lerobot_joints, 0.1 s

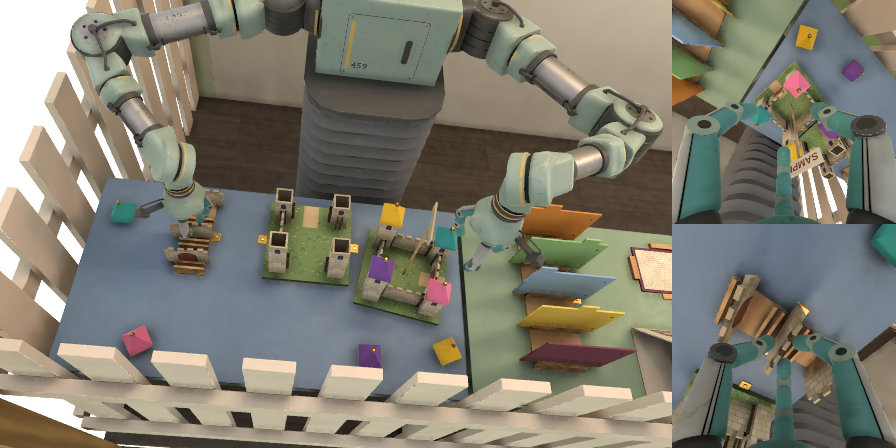R joints 74 72 -92 115 -129 91 13, 392 -390 69, 0 0 -100, -100 -8 0, 25, tips 0 -21 147, 18 10 147, -18 10 147. L joints 100 38 -85 97 -124 125 -6, 505 197 288, 0 0 -100, 92 -39 -1, 68, tips 0 42 147, 36 -21 147, -36 -21 147. Torso joints 392. Base. Camera 952 -149 1129, -49 8 -87, -4 99 11
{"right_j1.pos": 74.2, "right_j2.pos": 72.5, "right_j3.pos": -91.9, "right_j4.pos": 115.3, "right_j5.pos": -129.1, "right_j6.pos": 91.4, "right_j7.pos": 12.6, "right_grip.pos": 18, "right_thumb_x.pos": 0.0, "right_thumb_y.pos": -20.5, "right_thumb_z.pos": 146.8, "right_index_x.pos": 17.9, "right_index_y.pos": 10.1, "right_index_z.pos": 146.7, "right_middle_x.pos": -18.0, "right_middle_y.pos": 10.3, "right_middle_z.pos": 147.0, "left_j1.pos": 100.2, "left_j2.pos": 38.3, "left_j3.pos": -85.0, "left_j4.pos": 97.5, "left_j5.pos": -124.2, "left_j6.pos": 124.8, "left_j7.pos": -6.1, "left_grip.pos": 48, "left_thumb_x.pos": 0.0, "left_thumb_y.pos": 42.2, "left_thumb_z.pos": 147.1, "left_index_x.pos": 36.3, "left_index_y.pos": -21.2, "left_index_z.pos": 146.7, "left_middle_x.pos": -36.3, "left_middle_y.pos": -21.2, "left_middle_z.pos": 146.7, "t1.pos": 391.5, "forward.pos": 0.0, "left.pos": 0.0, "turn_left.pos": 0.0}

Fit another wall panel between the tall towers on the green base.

{"right_j1.pos": 74.7, "right_j2.pos": 72.3, "right_j3.pos": -93.4, "right_j4.pos": 115.0, "right_j5.pos": -128.9, "right_j6.pos": 90.0, "right_j7.pos": 13.4, "right_grip.pos": 10, "right_thumb_x.pos": 0.0, "right_thumb_y.pos": -14.5, "right_thumb_z.pos": 146.8, "right_index_x.pos": 12.9, "right_index_y.pos": 8.1, "right_index_z.pos": 146.7, "right_middle_x.pos": -13.7, "right_middle_y.pos": 7.8, "right_middle_z.pos": 146.9, "left_j1.pos": 100.4, "left_j2.pos": 38.3, "left_j3.pos": -85.0, "left_j4.pos": 97.4, "left_j5.pos": -124.2, "left_j6.pos": 124.9, "left_j7.pos": -6.2, "left_grip.pos": 48, "left_thumb_x.pos": 0.0, "left_thumb_y.pos": 42.6, "left_thumb_z.pos": 146.4, "left_index_x.pos": 36.9, "left_index_y.pos": -21.5, "left_index_z.pos": 146.8, "left_middle_x.pos": -36.9, "left_middle_y.pos": -21.5, "left_middle_z.pos": 146.7, "t1.pos": 390.2, "forward.pos": 0.1, "left.pos": -0.1, "turn_left.pos": 0.0}
